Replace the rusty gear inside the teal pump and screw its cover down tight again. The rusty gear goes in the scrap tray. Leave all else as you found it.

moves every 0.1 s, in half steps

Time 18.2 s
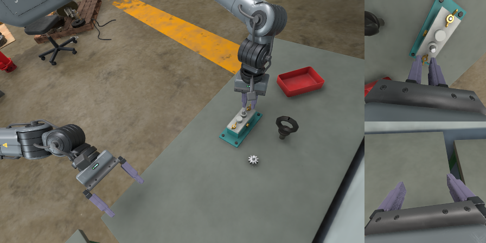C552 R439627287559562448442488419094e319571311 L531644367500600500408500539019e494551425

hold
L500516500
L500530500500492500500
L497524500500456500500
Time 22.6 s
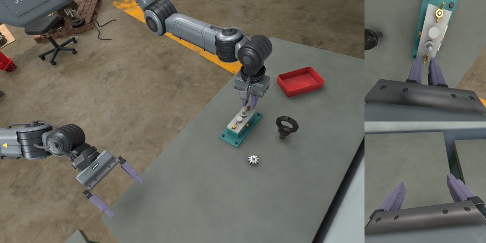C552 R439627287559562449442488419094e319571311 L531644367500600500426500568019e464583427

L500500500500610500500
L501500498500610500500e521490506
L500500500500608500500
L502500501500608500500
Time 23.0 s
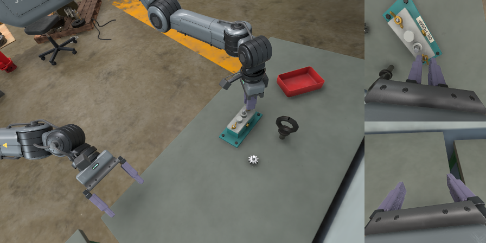C552 R439627287560562448442488419094e319571311 L531644367501600500501500600019e468581429

L500500500500608500500
L498500499502610501500
L501498498502610501500
L501498498499608502500
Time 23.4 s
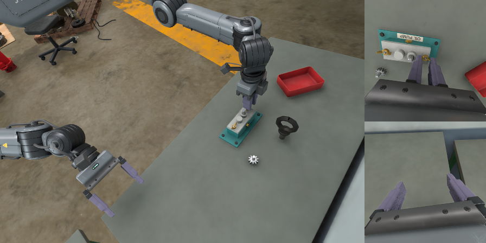C552 R439627287559562448442488419094e319571311 L531644367501600500575499566019e473577429

L500500500499608502500e540468500
L499500502500608500500
L502500501500608500500
L500500500502608501500
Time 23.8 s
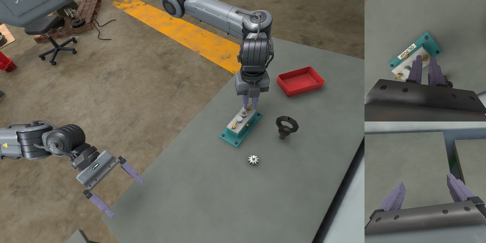C552 R439627287559562448442488419094e319571311 L531644367500600500599500489019e481570429

L500500500502608501500
L500500500500608500500
L500500500500610500500
L498500499500608500500
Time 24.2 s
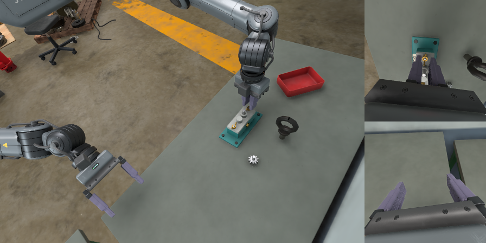C552 R439627287559562448442488419094e319571311 L531644367500600500559500419019e487564428

L500498500500608500500
L500498500500610500500
L500500500502610501500
L500500500502608501500
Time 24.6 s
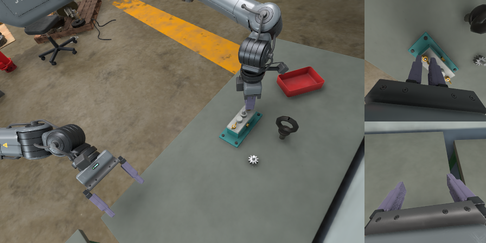C552 R439627287559562448442488419094e319571311 L531644367500600500490501400019e490559427

L500500497499608502500
L500500500500610500500
L500500500500610500500
L500500500500608500500
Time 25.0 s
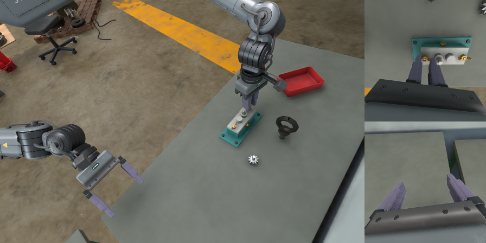C552 R439627287559562448442488419094e319571311 L531644367500600500414500448019e492556426

L500500500500608500500
L500500500500610500500
L500498500500610500500e504492498
L500500500500610500500
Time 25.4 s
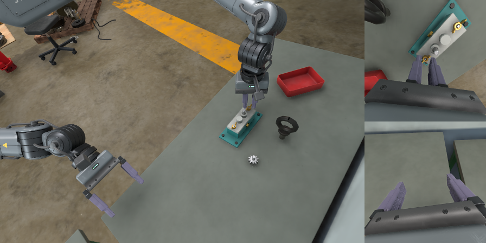C552 R439627287559562448442488419094e319571311 L531644367501600500404500528019e493553426

L500500500500602500500
L500500500500564500500
L500500500
hold
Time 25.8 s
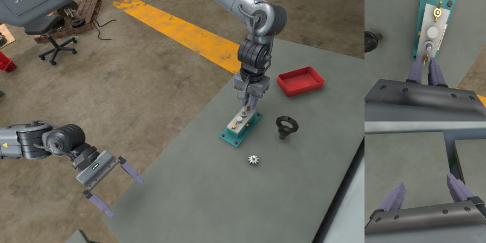C552 R439627287559562448442488419094e319571311 L531644367501600500422501563019e494552426

hold
L500516500502500501500e495490484
L500530500502492501500e489492472
L501522498500456500500e492496481
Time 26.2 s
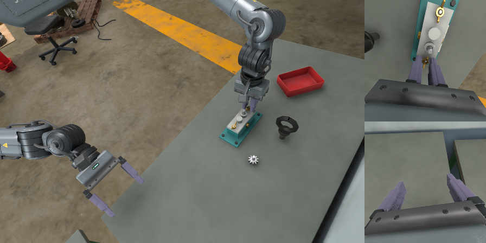C552 R439627287559562448442488419094e319571311 L531648367500600501418500557019e493550423

L500508500500416500491
L500500500500398500500
L500500500500394500500
L500500500500392500500
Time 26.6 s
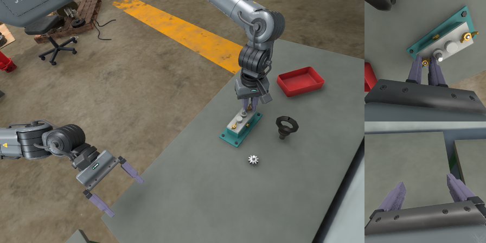C552 R439627287559562448442488419094e319571311 L531648367500600500400500495019e492552422

L500500500500394500500
L500500500500394500495
L500500500500394500500
L500500500500394500500
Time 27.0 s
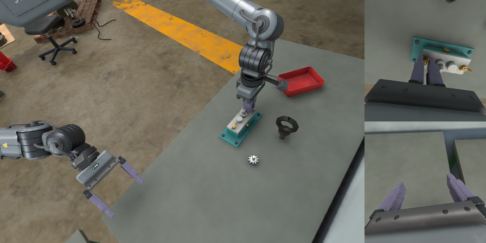C552 R439627287559562448442488419094e319571311 L531648367500600500443500418012e492554424

L500500500501394498500
L498500499501394498500
L500500497500394500500
L500500497500394500500
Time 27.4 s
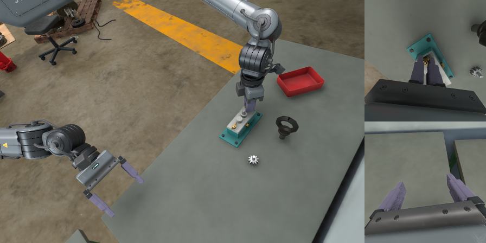C552 R439627287559562449442488419094e319571311 L531648367500600500520500402012e490557425

L501500498500394500500
L501500498500394500500e489524512
L501500498498394499500
L500500497498394499500
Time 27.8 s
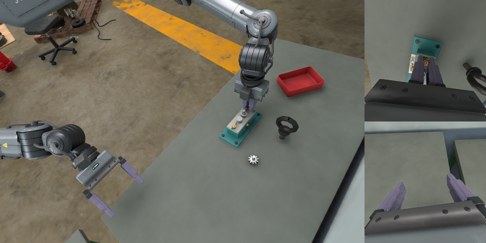C552 R439627287559562449442488419094e319571311 L531648367500600500584500446012e488562427

L500500497500394500500
L500500497500394500500
L501500498500394500500
L501500498500394500500
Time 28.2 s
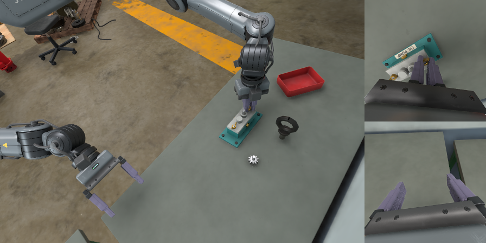C552 R439627287559562448442488419094e319571311 L531648367499600500597500524012e485566428

L501500498500394500500
L501500498500394497500
L501500498500394497500
L501500498498394499500
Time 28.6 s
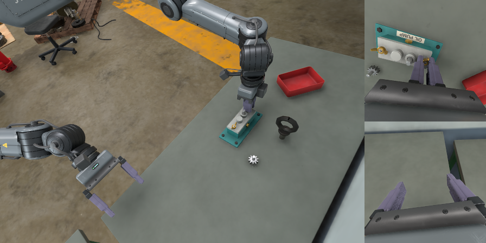C552 R439627287559562448442488419094e319571311 L531648367500600500558500581012e479572429

L501500498500396500500
L501500498500396500500
L501500498501396498500
L501500498500394497500
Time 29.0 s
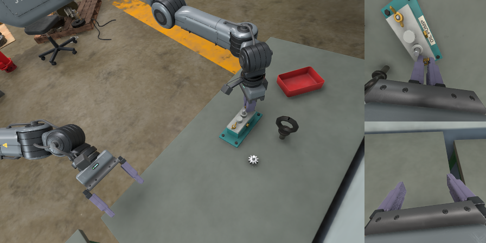C552 R439627287559562448442488419094e319571311 L531648367499600501482499598012e472578429

L501500498500394497500
L500500500500394500500
L500500500500396500500
L500500500501396498500
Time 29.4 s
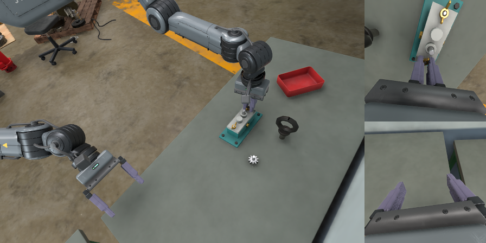C552 R439627287559562448442488419094e319571311 L531648367499600500411499546012e466582428

L500498500501402498500
L501496498501440498500
L501494498500480500500
hold
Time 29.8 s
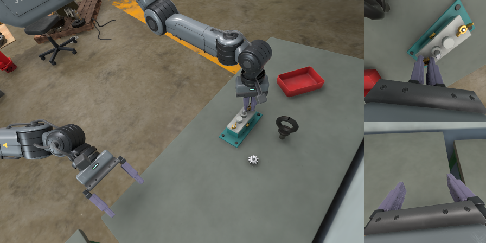C552 R439627287559562448442488419094e319571311 L531647367500600500401500510012e464582427

L500498500
hold
hold
L500484500
L500470503500504500500
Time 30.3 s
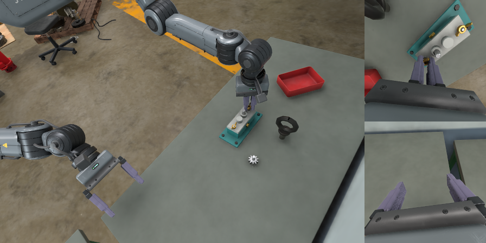C552 R439627287559562448442488419094e319571311 L531646367500600500401500511012e464582427

L498466506500524500500
L497472510500548500500
L495488516500574500500
L493504522500596500500
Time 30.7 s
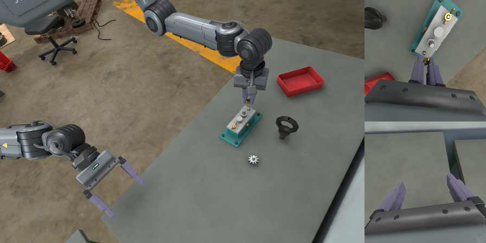C552 R439627287559562449442488419094e319571311 L531640369500600500410500544012e463584429

L492514524500604500500e502504517
L492516524500608500500
L494516525500608500500
L492516524502608501500
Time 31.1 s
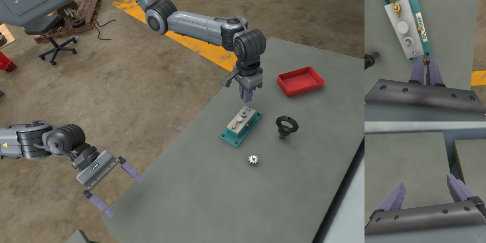C552 R439627287559562448442488419094e319571311 L529643375501600500470500595012e463585433

L492516524502608501500
L493516522499608502500
L492518524499608502500e526492515
L492516524502608501500
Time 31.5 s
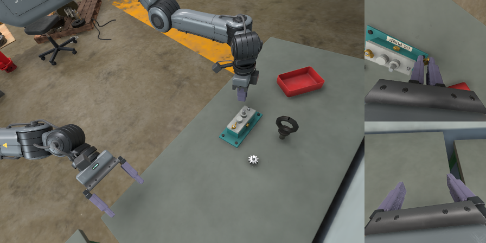C552 R439627287559562449442488419094e319571311 L527647380500600500550500586012e467584437

L494514525502606501500
L492514524500606500500e506502519
L491516526500608500500e488512519
L489518524502606501500e487512518
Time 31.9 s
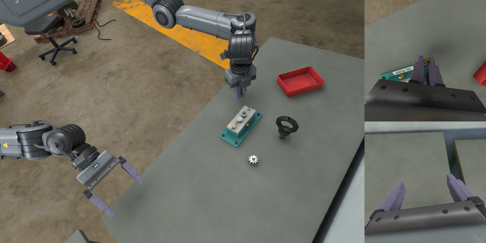C552 R439627287559562449442488419094e319571311 L525650385500600500597500522012e469584441

L494520521500596500500e494508521
L496522515500580500500e506502525
L497532510500554500500
L498538506500526500500
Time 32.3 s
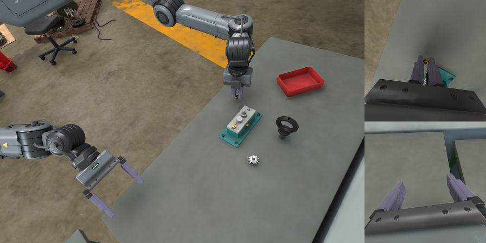C552 R439627287559562448442488419094e319571311 L524656389500600500593500464012e470585446

L499532504500510500500
L499522502
L501512498
L501504498500500500514
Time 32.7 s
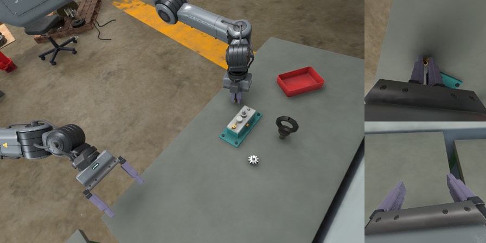C552 R439627287559562448442488419094e319571311 L524661389500600501592500460012e472584448

hold
hold
hold
hold
hold
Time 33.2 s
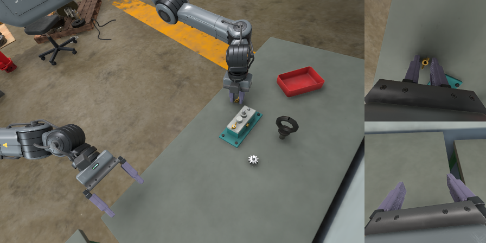C552 R439627287559562448442488419094e319571311 L524661389500600500591500459026e472584448

L498480499
L498458499
L501438496500506500500e471510466
L499426492500518500497e452512437
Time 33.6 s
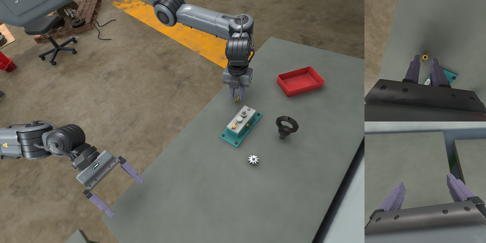C552 R439627287560562449442488419094e319571311 L524653389500600500591500458026e469585444

L495430484500542500500e454504425
L493444472501568498500e464494431
L492464464503590500500e481492456
L492484461502602501500e497492480
